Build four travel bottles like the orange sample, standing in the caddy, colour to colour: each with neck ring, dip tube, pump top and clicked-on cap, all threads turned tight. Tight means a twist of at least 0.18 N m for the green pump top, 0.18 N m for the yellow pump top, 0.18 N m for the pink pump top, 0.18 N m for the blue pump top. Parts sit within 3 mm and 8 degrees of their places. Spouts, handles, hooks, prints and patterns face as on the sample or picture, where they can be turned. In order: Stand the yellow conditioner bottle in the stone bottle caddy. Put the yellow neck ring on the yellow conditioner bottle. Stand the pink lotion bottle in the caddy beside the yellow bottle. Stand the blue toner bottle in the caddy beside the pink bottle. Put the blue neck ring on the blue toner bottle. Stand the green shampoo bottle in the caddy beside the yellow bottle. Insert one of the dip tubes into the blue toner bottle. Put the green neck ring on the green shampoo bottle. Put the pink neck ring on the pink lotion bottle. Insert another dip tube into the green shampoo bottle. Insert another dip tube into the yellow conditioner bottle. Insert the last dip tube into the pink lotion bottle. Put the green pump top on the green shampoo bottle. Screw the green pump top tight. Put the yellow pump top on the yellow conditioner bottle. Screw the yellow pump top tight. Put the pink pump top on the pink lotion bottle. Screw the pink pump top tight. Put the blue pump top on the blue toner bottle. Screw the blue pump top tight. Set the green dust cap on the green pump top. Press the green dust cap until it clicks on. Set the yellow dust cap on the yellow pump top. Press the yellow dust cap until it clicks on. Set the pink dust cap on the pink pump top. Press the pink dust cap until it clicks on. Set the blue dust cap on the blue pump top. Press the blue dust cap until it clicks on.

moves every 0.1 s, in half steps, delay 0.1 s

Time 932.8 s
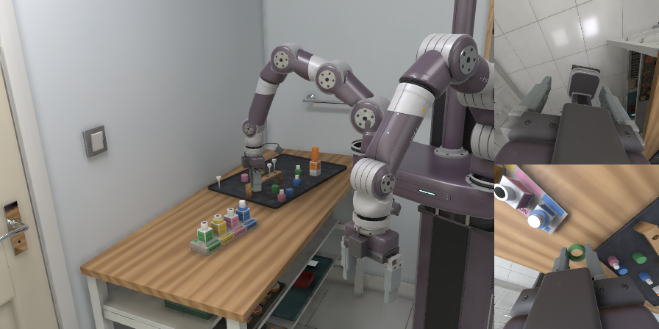C518 R502657635500600501476499597033e532538616 L555635446500600500442500581094e595528472

R477478373496494499500
R475480373496494501500
R475482373498494501500
R477484373499492503500
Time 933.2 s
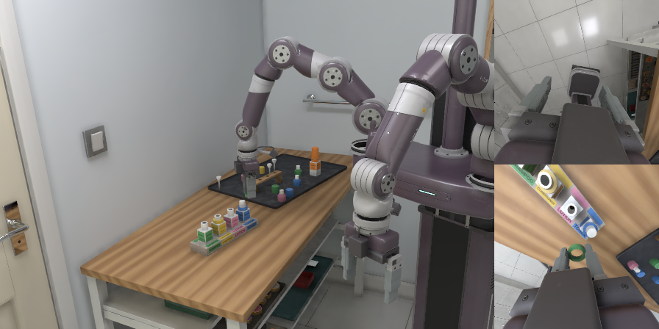C518 R496652608500600501471499596033e528533599 L555635446500600500442500581094e595528472

R475486371498492507500
R475488371497492509500
R475490371496494512500
R473492372494494513500
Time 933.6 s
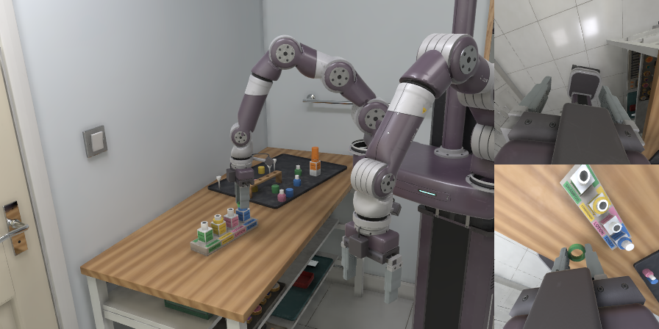C518 R490649582497600501466498594033e527531581 L555635446500600500442500581094e595527472

R472494370493492511500
R474496370492492509500
R475500371492492509500
R477504384494494508500
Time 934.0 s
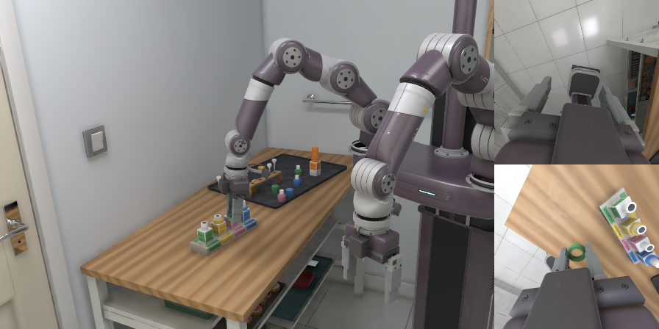C518 R483649552488599497461498592033e528534562 L555635446500600500442500581094e595527472

R482508399494494506500
R486512420
R491514440496496501500
R494514462
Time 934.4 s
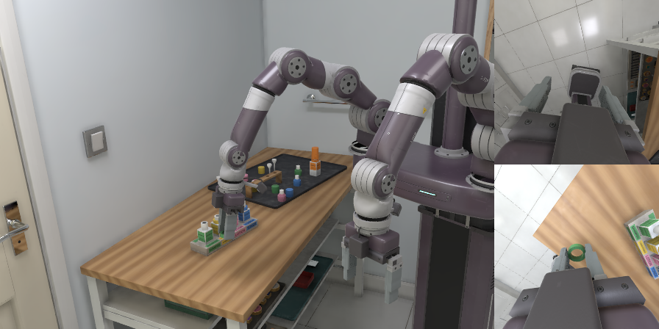C518 R479650534485599494458499591033e527538555 L555635446500600500442500581094e595527472

R496512480
R500506494
R502500499
hold
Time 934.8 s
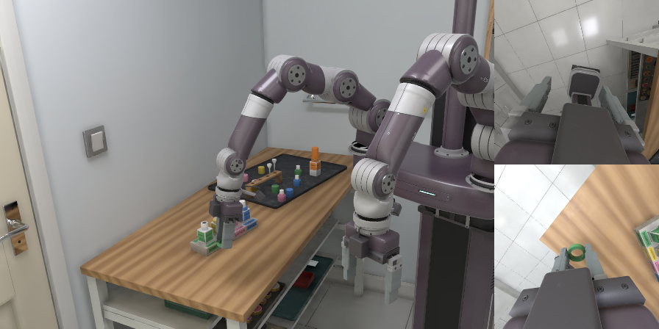C518 R478653529485599493457500590033e526541551 L555635446500600500442500581094e595527472

hold
hold
B498493500
B494481500
B490468500
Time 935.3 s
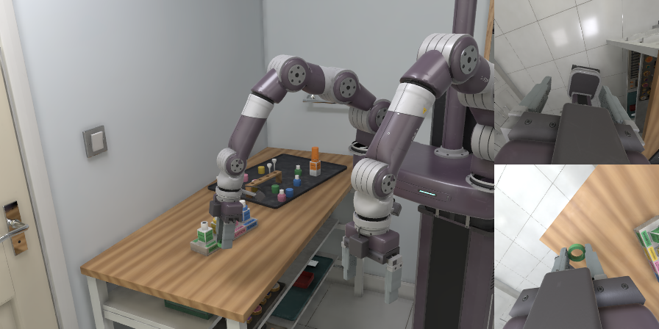C518 R478653529485599494457499590033e525541555 L555636447500600500442500581094e594527476

R498500513497500499500 B486457500
R497500511 B483448500
B481442499
B481440499
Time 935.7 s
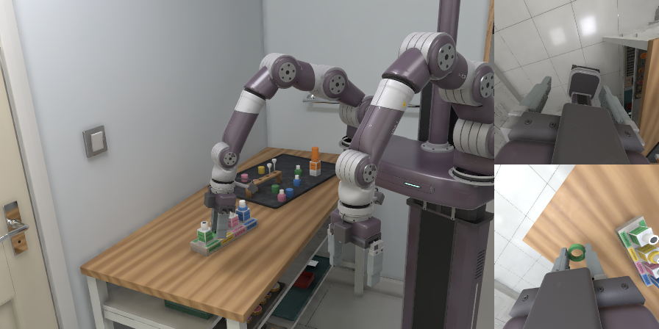C518 R473653547486599493457500590033e521541570 L549635464500600500442500581094e590527491

B482441500
B483445500
B485453500
B488463500
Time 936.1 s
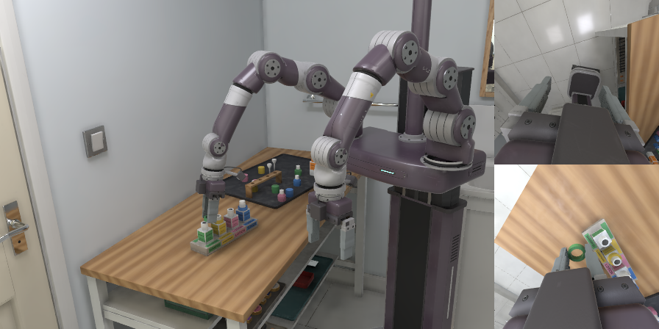C518 R464653572486599493457500590033e513542595 L541635489500600500442500581094e582527515

B492475500
B496488499
hold
hold
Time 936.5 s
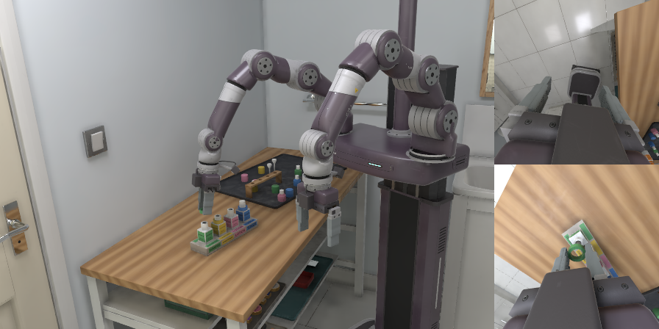C518 R461653584486599493457501590033e509542606 L537635502500600499442500582094e578528527

hold
hold
hold
hold
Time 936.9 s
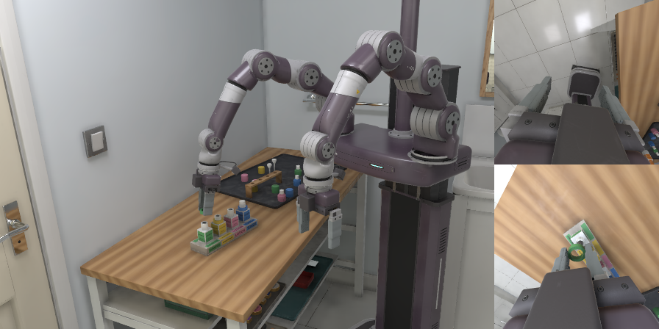C518 R461653583486599493457500590033e509542606 L537635501500600500442500582094e578527527

hold
hold
hold
hold
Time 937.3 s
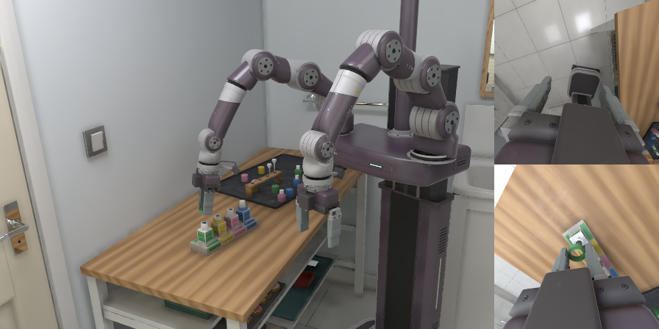C518 R461653584486599493457500590033e509542606 L537635501500600500442500582094e578527527

hold
hold
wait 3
R501506504
R500516506
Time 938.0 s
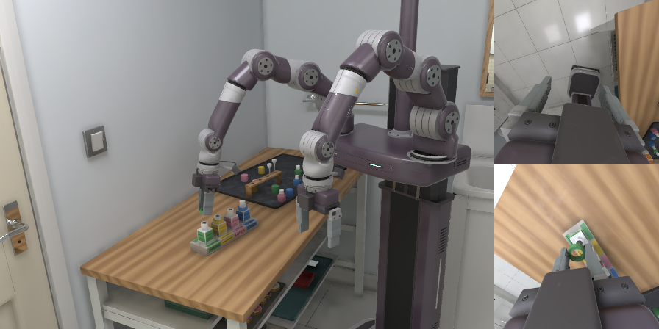C518 R461653584486599493457500590033e509542606 L537635501500600500442500582094e578527527

R500526506
R499532504502500499500
R501528504
R503518501
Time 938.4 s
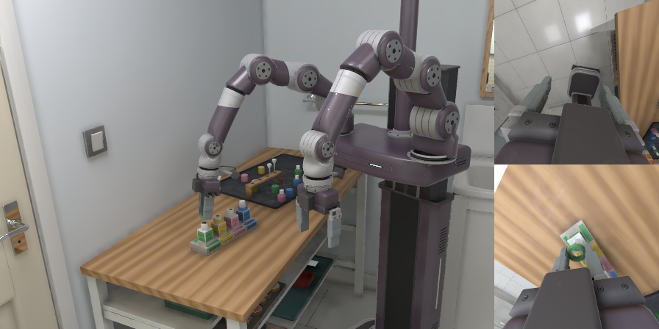C518 R460659585486599494457500590033e507546606 L537635501500600500442500582094e578527527

R503510501
R502506499
R497502499
R495500497
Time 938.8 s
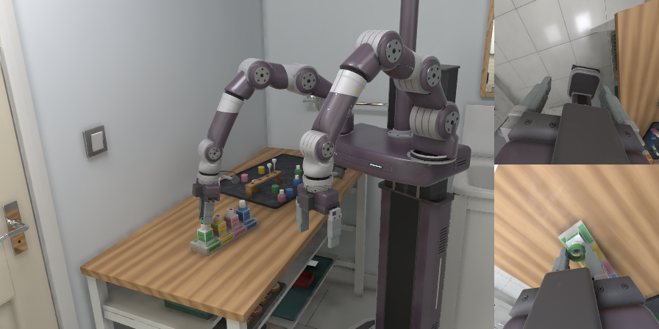C518 R460662585486599494457500590033e506549605 L537635501500600500442500582094e578527527

hold
R500502500
R503504501
R503504501
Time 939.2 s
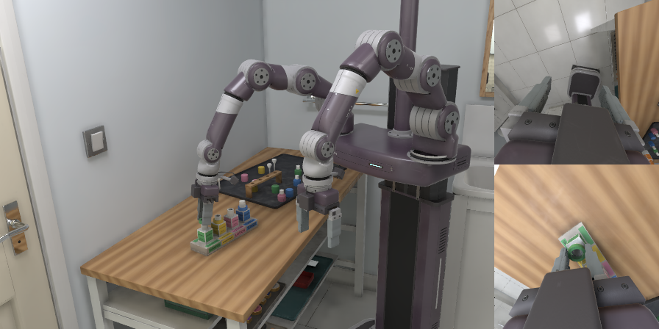C518 R459663584486599494457500590033e506549605 L537635501500600500442500582094e578527527

R503502501
hold
hold
hold
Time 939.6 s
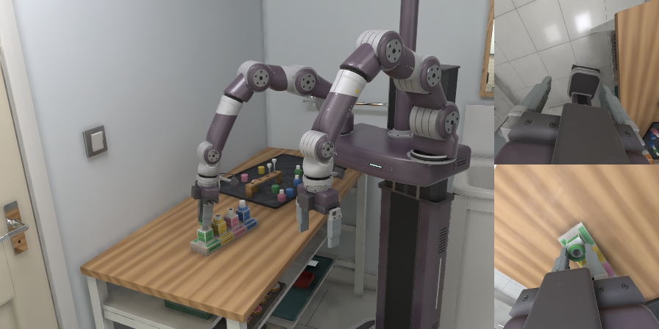C518 R459664584486599494457500590033e505550605 L537635501500600500442500582094e578527527

R503504501502500493500
R503510501506500485500
R502514499507500483500
R502514499508500485500
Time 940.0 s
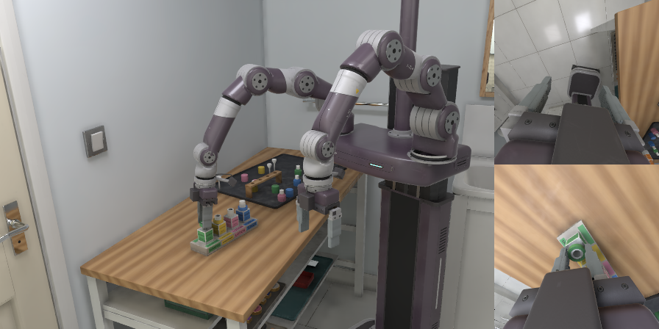C518 R459665584493600497457500590033e504552605 L537635501500600500442500582094e578527527

R503512501505500490500
R503506501504500494510
hold
hold
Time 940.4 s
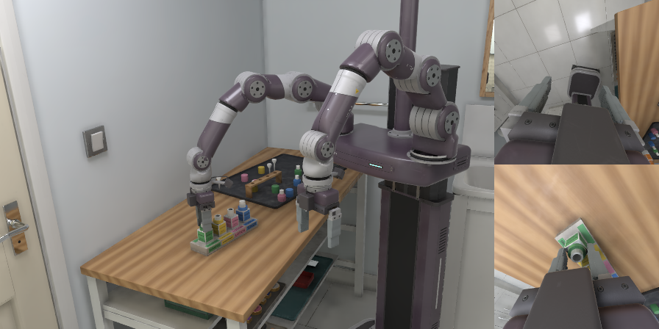C518 R460668584500600501457500590043e502558604 L537635501500600500442500582094e578527527

hold
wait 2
R502484499
R503468503499502498500
R509454520499506498500
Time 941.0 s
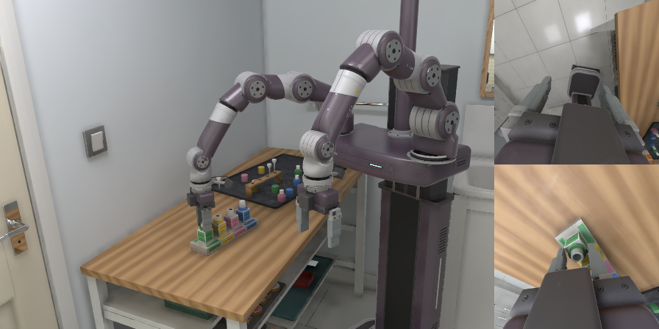C518 R460666584500600501458500591043e503556604 L537635501500600500442500582094e578527527

R514448544500512500500
R524454574500520500500
R531466601500528500509
R536478617500532500500
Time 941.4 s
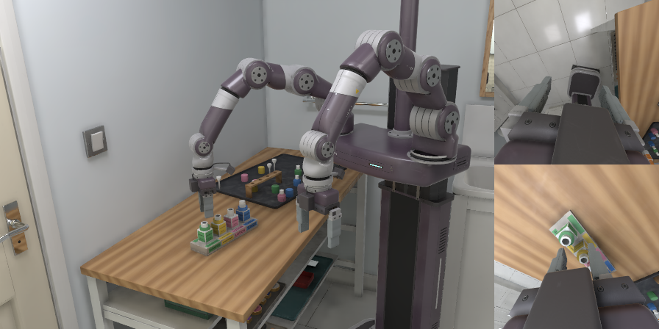C518 R462657593501600500465500594043e505546610 L537635501500600500442500582094e578527527

R537486620500532500500
R537492620502532499500
R537496620502532499500
R537500620502532499500
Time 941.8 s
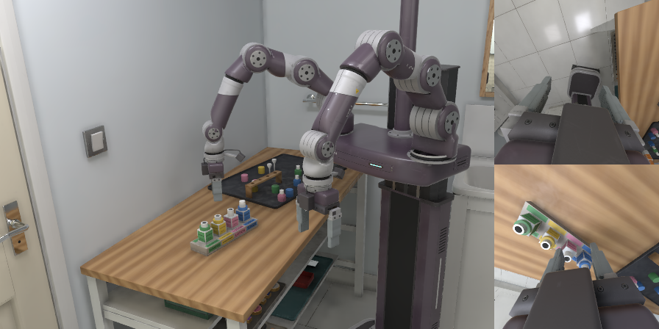C518 R470654618500600499488501599052e507537625 L537635501500600500442500582094e578527527

R537502620502532499500
R537504620502534499500
R537506620503534501500
R539508620502532499500
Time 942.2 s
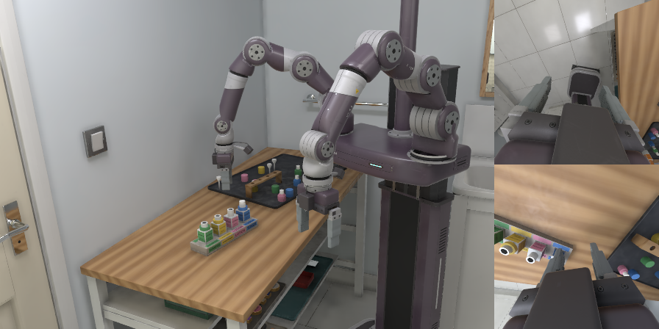C518 R477654643500600499512501599052e509534641 L537635501500600500442500582094e578527527

R537510620502532499500
R537512620502532499500
R537514620502534499500
R539516620502534499500
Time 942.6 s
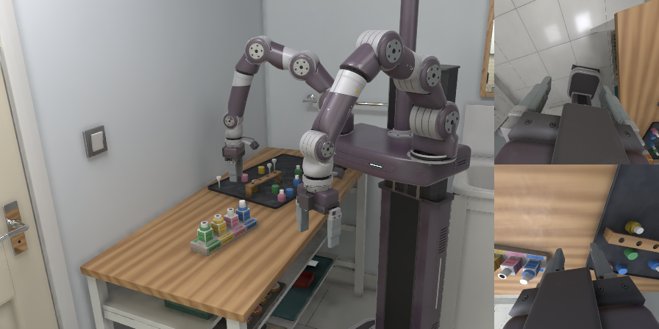C518 R485657668500600499535501594052e512535658 L537635501500600500442500582094e578527527

R539518618502532499500
R537520618503532501500
R537524618503532501500
R538528616502532499500
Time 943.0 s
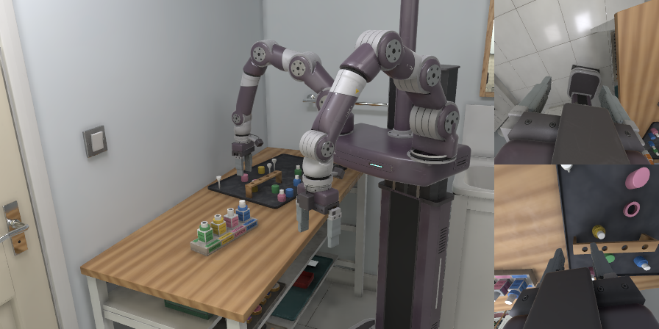C518 R492661692500600499556501583052e518540675 L537635501500600500442500582094e578528527

R537532614502530499500
R534536603502528499500
R528538586502524499500
R521538565502518499500
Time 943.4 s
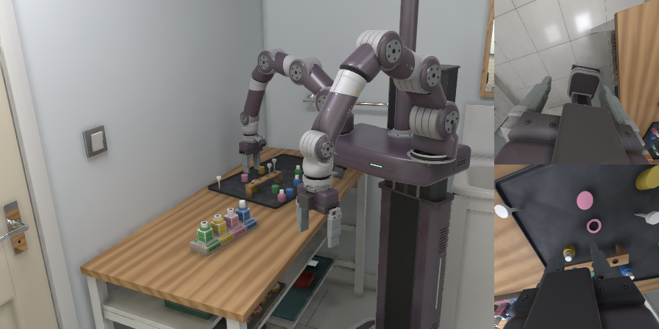C518 R500669718500600499574501567052e525553692 L537635501500600500442500582094e578528527

R515536546504512501500
R510528524
R505520509
R503510503500502500500
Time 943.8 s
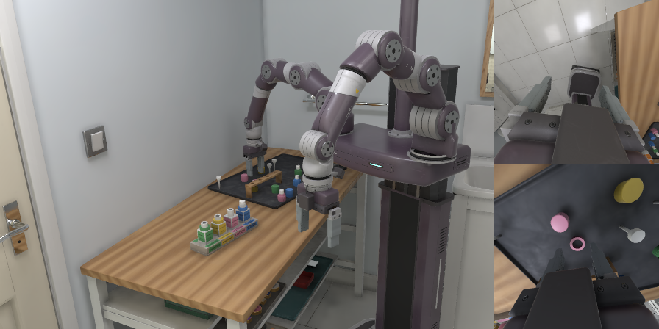C518 R503676726500600500579500561052e526560696 L537635501500600500442500582094e578528527

hold
hold
hold
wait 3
R503510497
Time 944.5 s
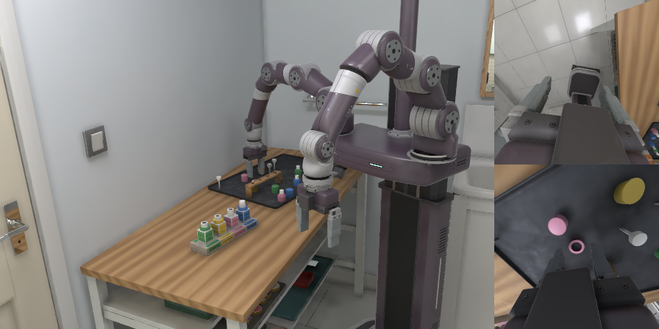C518 R503677726500600500580500560052e526560696 L537635501500600500442500582094e578528527

R503524497
R503532497
R501530497
R503520497
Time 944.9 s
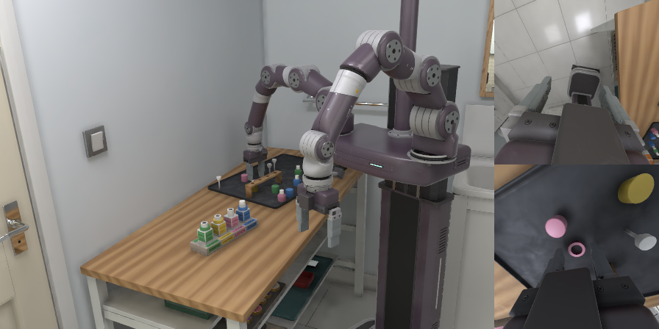C518 R503682725500600500580500560052e525564697 L537635501500600500442500582094e578528527

R502508499
hold
R502498499
R502498499501500502477
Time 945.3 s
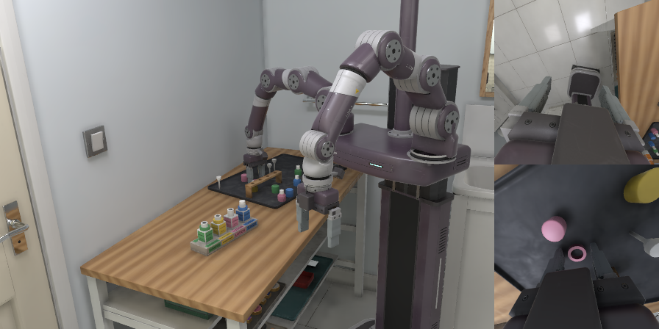C518 R503685725500600500580500560052e525567697 L537635501500600500442500582094e578528527

hold
hold
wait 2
R502500499500500500493
R502500499500500500504
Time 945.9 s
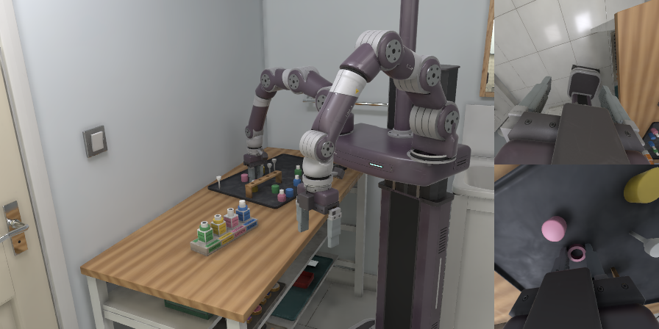C518 R503685725500600500580500560033e525567697 L537635501500600500442500582094e578528527

hold
hold
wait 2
R504484499
R503468497500498500500
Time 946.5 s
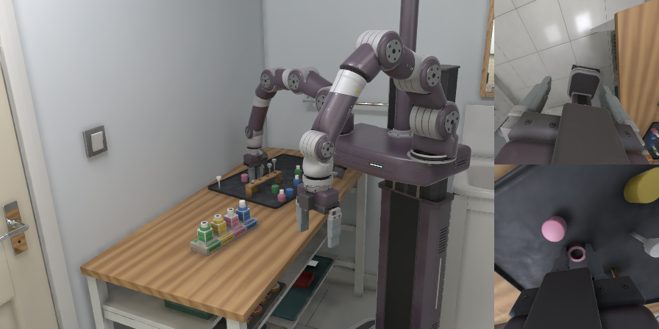C518 R503684725500600500580500561033e525566697 L537635501500600500442500582094e578528527

R499450485500494500500
R495438466500490500500
R490432436500482500500
R487436409499474498500
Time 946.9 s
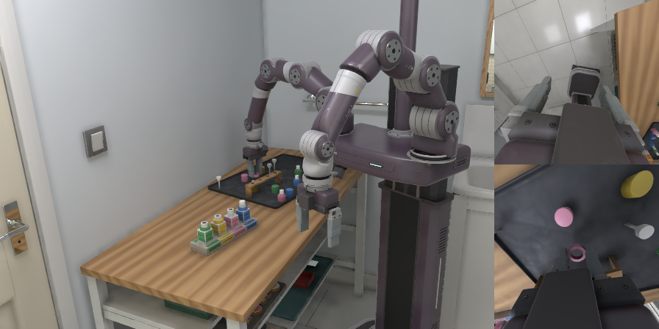C518 R502674720499600501576500565033e525557694 L537635501500600500442500582094e578528527

R484444394499470498500
R482452388497468499500
R482460386498466501500
R481466384498466501500
